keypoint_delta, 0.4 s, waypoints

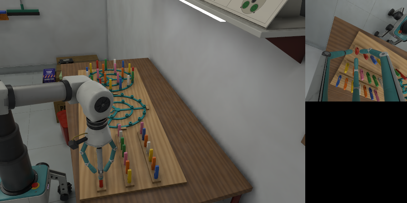R -129 666 580, 0 100 0, -24 0 97, 28, tips 0 -20 199, 17 10 200, -17 10 200. Base. Camera 769, 4 54 84, 100 -7 0

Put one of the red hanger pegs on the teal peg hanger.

R500526498500500505500500495t500500501i500500500m500500500 B500500500
